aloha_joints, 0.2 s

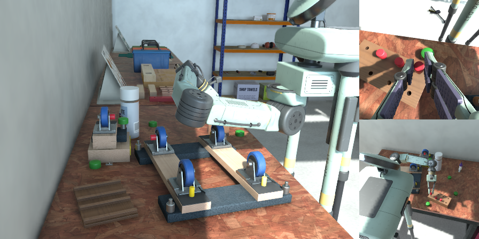R joints -24 100 77 124 -147 -80 -109, 357 -272 103, -69 -12 -71, -17 99 0, 18. Torso joints 615. Base. Camera 746 1062 513, -14 -94 -31, -99 14 3
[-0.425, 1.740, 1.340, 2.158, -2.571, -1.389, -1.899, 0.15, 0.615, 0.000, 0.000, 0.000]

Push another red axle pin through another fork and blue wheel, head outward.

[-0.417, 1.755, 1.282, 2.130, -2.612, -1.426, -1.927, 0.00, 0.615, 0.000, 0.000, 0.000]
